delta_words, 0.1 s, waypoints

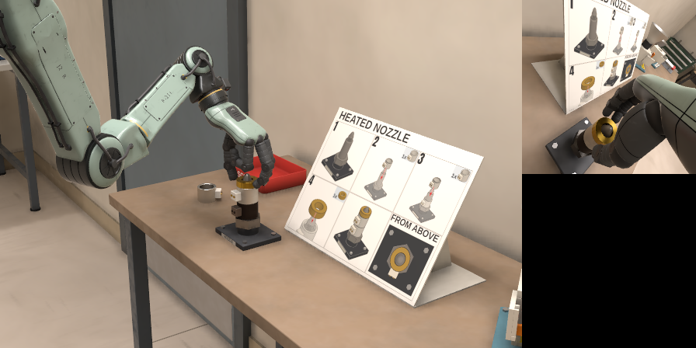R -35 569 1545, 0 100 0, 83 0 -56, 51, tips 20 20 149, 31 91 150, 8 90 150, -13 48 80. Camera 1561, 0 34 94, 100 1 0

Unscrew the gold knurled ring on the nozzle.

R right 1 down 2 tipaway 0 close 25t500510500i500492500m500493500r500500499
